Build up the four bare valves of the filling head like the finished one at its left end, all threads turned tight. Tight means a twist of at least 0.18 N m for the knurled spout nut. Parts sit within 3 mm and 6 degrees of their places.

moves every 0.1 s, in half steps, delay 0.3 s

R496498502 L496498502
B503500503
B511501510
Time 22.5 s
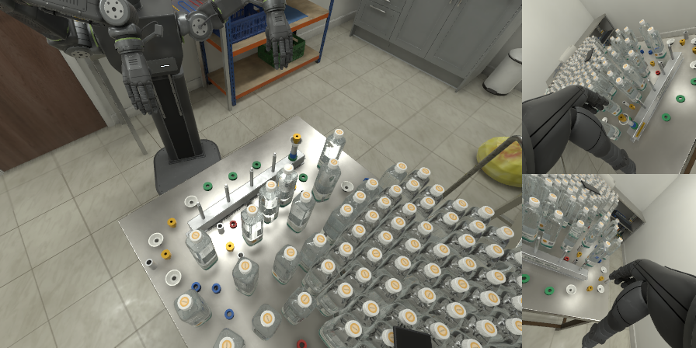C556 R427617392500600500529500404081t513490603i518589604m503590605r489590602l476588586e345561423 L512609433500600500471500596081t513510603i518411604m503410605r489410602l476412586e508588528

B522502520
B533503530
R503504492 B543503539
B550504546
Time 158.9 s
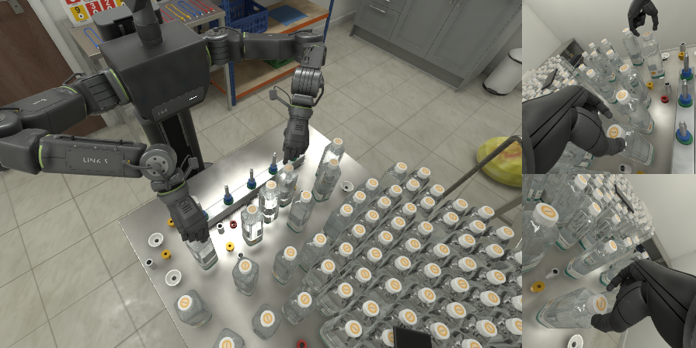C556 R463651309487598488570501429026t513512605i513566605m505536562r492534556l482532550e377591330 L520643366486599501504500600021t513484605i513437606m505464562r492466555l482467550e542615460

Rt500505500i500495500
Rt500504500i500495500
Rt500504500i500495500
Rt500505500i500499500
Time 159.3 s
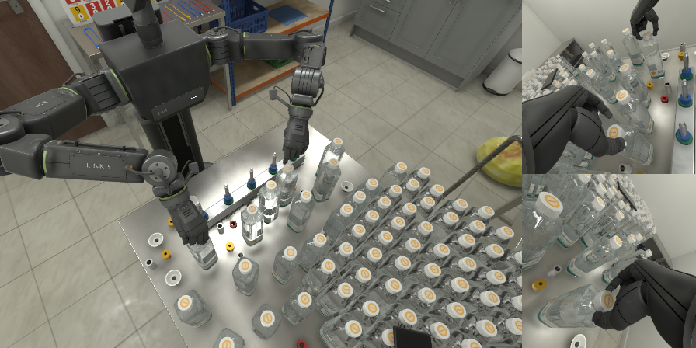C556 R462655309487598488570501429019t513517605i513561605m505536562r492534556l482532550e377593329 L520643366486599501504500600021t513484605i513437606m505464562r492466555l482467550e542615460

Rt500507498i501492498
Rt501518495i503480494m500500498r500500498l500501498
R500496502t503529489i505470488m500500497l501500498
R500490502t503531487i505469486r500500497l501500498
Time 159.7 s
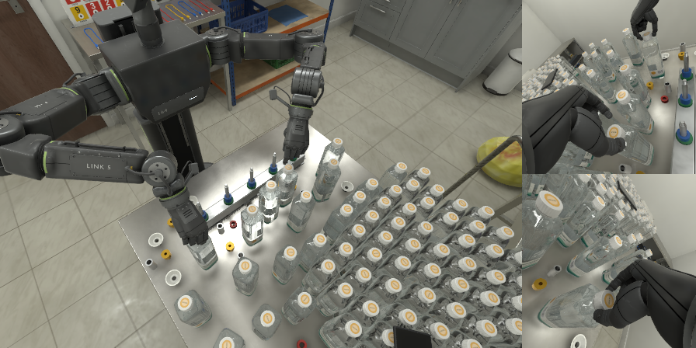C556 R462655309487598488570501429016t513520605i513560606m505536562r492534556l482532550e377593329 L520643366486599501504500600021t513484605i513437606m505464562r492466555l482467550e542615460

R498486498t503532487i505468486m500500497l501500498
R495484492i506469486m500500497r500500498
R493484485r499500498l500500498
R490488475m500500497r499500498l500500498e496496502
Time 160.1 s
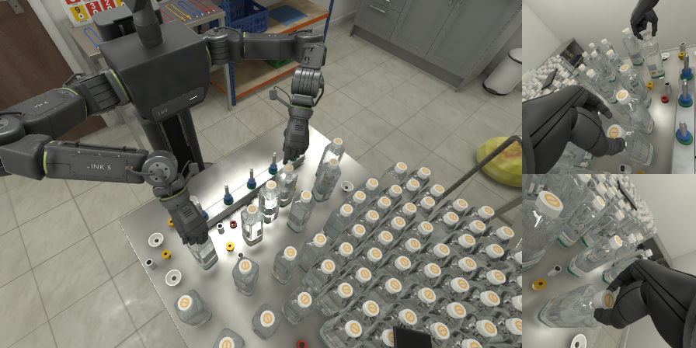C556 R462655309487598488570501429013t513521604i513557605m506536559r492534553l483533548e377593329 L520643365486599501504500600021t513484605i513437606m505464562r492466555l482467550e542615460

R489488467
R489490463t503532486m500500497r500500498l500501498
R489492465
R490496473
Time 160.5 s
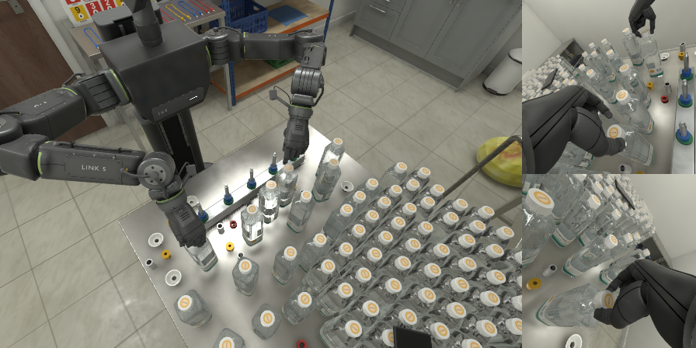C556 R461653305487598488570501429013t513521605i513557605m506536556r491534551l482533545e376593329 L520643366486599501504500600021t513484605i513437606m505464562r492466555l482467550e542615460

R493498483m500501499r500501498l500501499
R495498492
R498502498
R498504502
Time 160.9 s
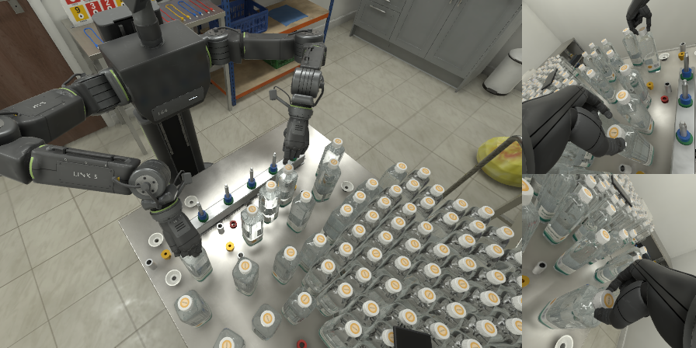C556 R460653300487598488570501429013t513521604i512557605m506536553r492534549l482534544e375593329 L520643365486599501504500600021t513484605i513437606m505464562r492466555l482467550e542615460

R498506502
R498506502
R500504502
R500502504
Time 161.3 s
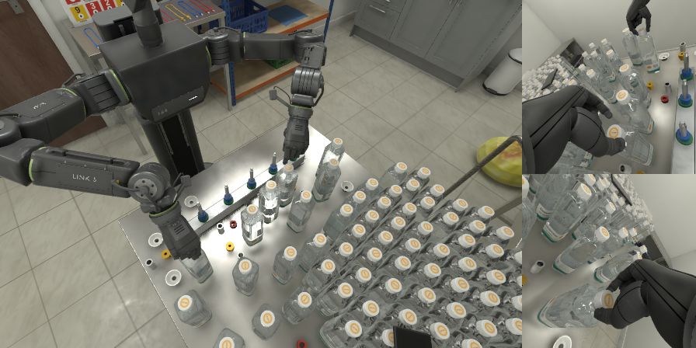C556 R460654299487598488570501429013t513521604i512557605m506537553r492534548l482535543e375594329 L520643365486599501504500600021t513484605i513437606m505464562r492466555l482467550e542615460

hold
hold
R498498502
hold
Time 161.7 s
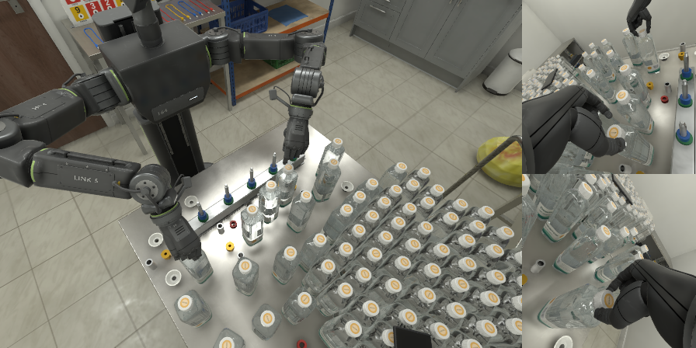C556 R460655299487598488570501429013t513521604i512557605m506537553r492534548l482535543e375594329 L520643366486599501504500600021t513484605i513437606m505464562r492466555l482467550e542615460

R498496502
hold
hold
R500496502
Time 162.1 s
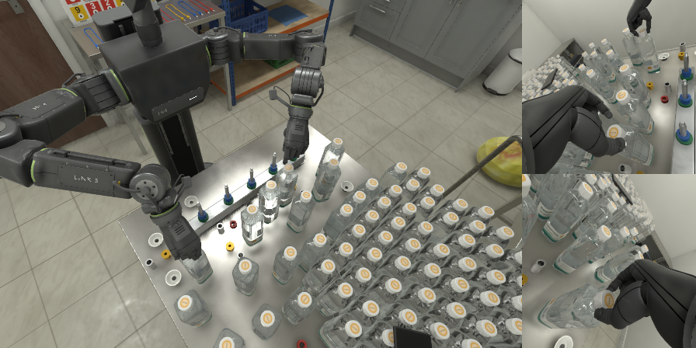C556 R460655299487598488570501429013t513521604i512557605m506537553r492534548l482535543e375594329 L520643366486599501504500600021t513484605i513437606m505464562r492466555l482467550e542615460

R498496502
hold
hold
hold
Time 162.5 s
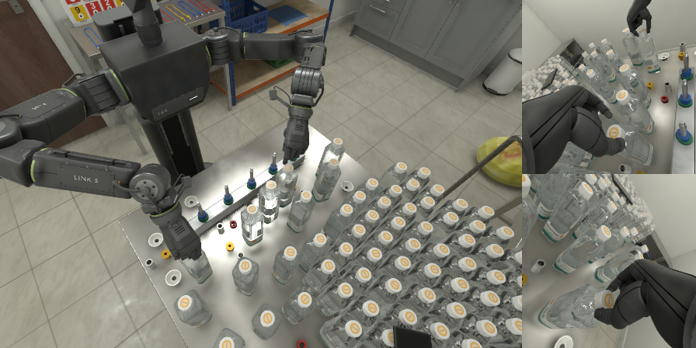C556 R460655299487598488570501429013t513521604i512557605m506537553r492534548l482535543e375594329 L520643365486599501504500600021t513484605i513437606m505464562r492466555l482467550e542615460

hold
hold
hold
hold
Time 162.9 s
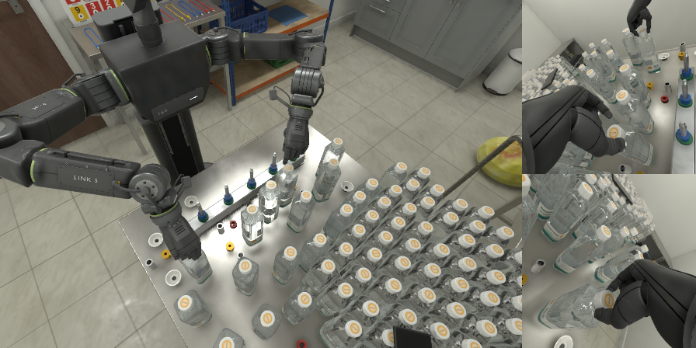C556 R460655299487598488570501429013t513521604i512557605m506537553r492534548l482535543e375594329 L520643365486599501504500600021t513484605i513437606m505464562r492466555l482467550e542615460

hold
R498498502t501519494i503481494r500501500
Rt500502500i500498500r500500499
Rt500499500i500501500r500499500
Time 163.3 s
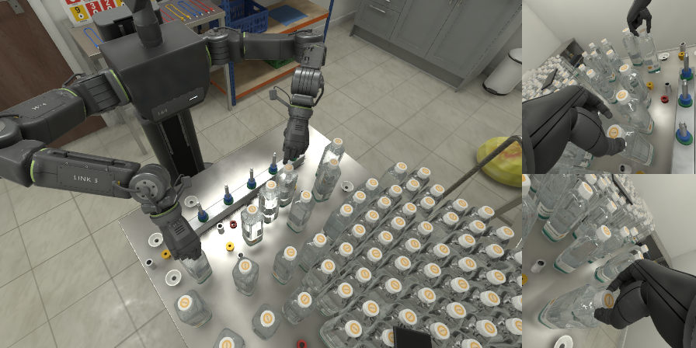C556 R460655299487598488570501429013t513521604i512557605m506537553r492534548l482535543e375594329 L520643365486599501504500600021t513484605i513437606m505464562r492466555l482467550e542615460

Rt500499500i500501500r500499500
Rt500499500i500502500
Rt500498500i500502500
Rt501493500i501507500m500499503r500500503l500499502
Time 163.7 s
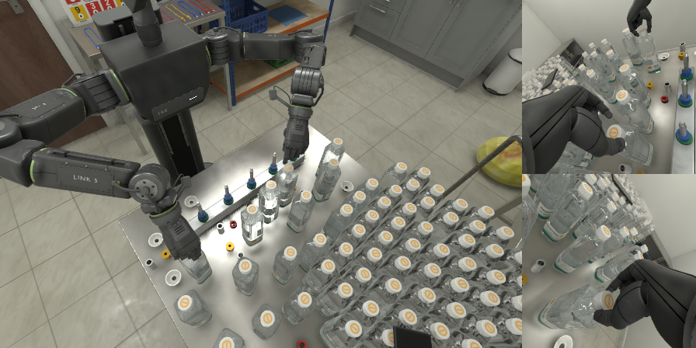C556 R459655299487598488570501429017t512519605i512559606m506537553r492534548l482535543e375594329 L520643366486599501504500600021t513484605i513437606m505464562r492466555l482467550e542615460

Rt501492499m500499506r500499503l500499504
Rt500496500i500504500m500499506r500500505
Rm500500505r500500504
R498486502502500498500t500501500m500501504l500500501
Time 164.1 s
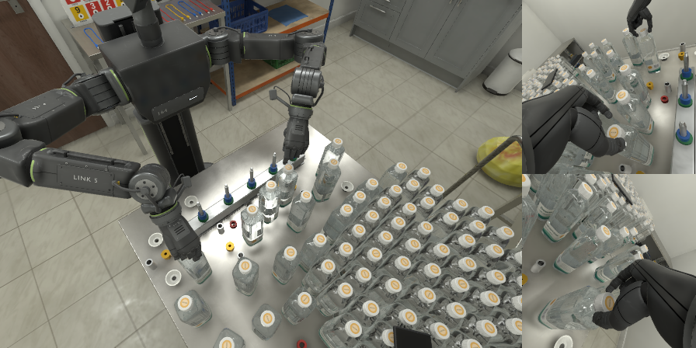C556 R460655299487598488570501429023t513514605i512564606m506537554r492534549l482534544e375594329 L520643366486599501504500600021t513484605i513437606m505464562r492466555l482467550e542615460

R496462502504500496500t500501500r500500503l500500501
R478446502507498493500l500500501
R442450501513494489500l501499503
R408476502519492484500m500500501
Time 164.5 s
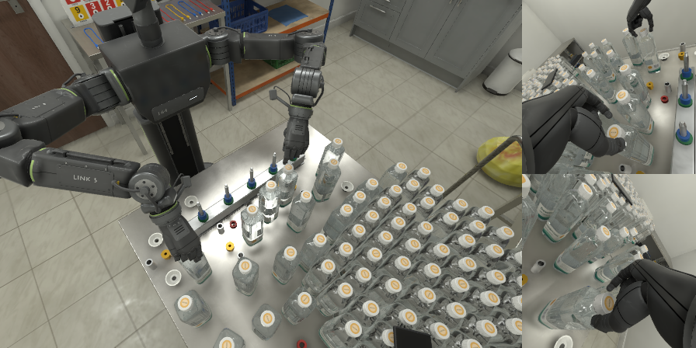C556 R460654299488599488570501429027t513512605i512566606m506536561r492534554l482534547e375594329 L520643366486599501504500600021t513484605i513437606m505464562r492466555l482467550e542615460

R386516502524490480500
R380550502526488478500t500505500i500495500
R382574502528488476500t500507499i501492499m500500499
R388586503530488475500t500501500i501498500m499500500
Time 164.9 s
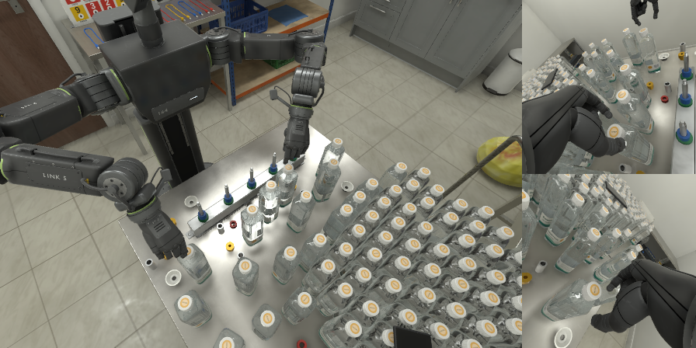C556 R451647299494600495572501431026t513512605i512566606m506537562r492533555l482533550e364596331 L520643366486599501504500600021t513484605i513437606m505464562r492466555l482467550e542615460

R396594503530488475500t500504499i501495499
R408602502528488476500t500500501i500501500m500500501
R422610501524490478500t500501500
R442610501519492482500
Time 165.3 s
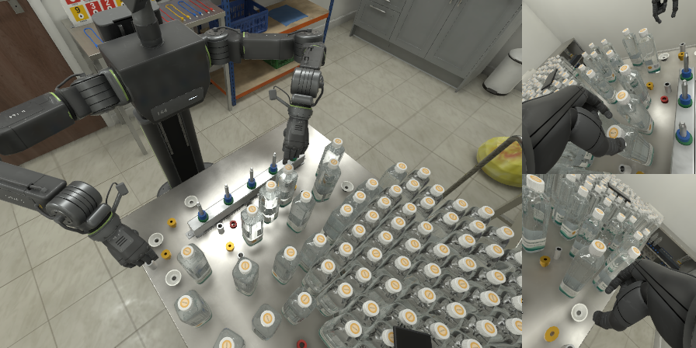C556 R432659300507599512577502437020t513517604i513561605m505537562r492533556l482533550e343610336 L520643365486599501504500600021t513484605i513437606m505464562r492466555l482467550e542615460

R466598501513496489500
R484576501
R494544502
hold
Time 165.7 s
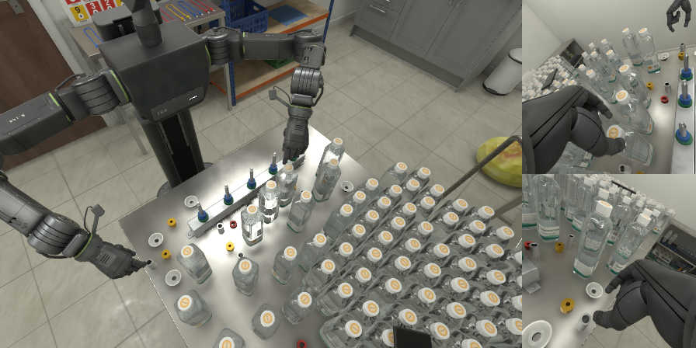C556 R420677300518595526581500441019t513518604i513561605m505537563r492533556l482533550e333620343 L520643365486599501504500600021t513484605i513437606m505464562r492466555l482467550e542615460

R498504502500500500500
hold
R500498502
R502500504
